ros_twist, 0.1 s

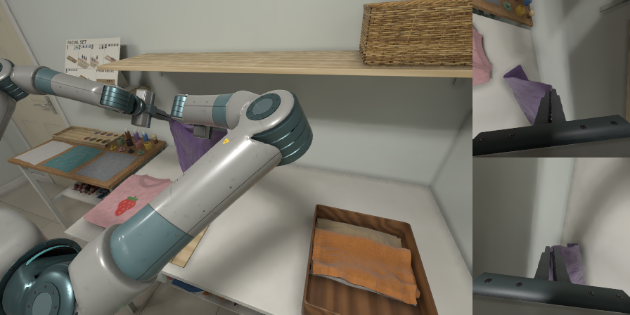R 714 -224 1164, 81 -2 -59, -59 1 -81, 8. L 712 24 1181, 81 -2 -59, 59 -1 81, 3. Base. Camera 2 -575 1533, 77 33 -54, 35 -93 -7

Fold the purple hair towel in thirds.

right_twist: {linear: {x: -0.023, y: 0.002, z: 0.194}, angular: {x: -0.02, y: -0.53, z: 0.00}}
right_gripper: {position: 0.006}
left_twist: {linear: {x: -0.021, y: 0.006, z: 0.196}, angular: {x: 0.01, y: -0.54, z: 0.00}}
left_gripper: {position: 0.001}
cmd_vel: {linear: {x: 0.000, y: 0.000}, angular: {z: 0.00}}
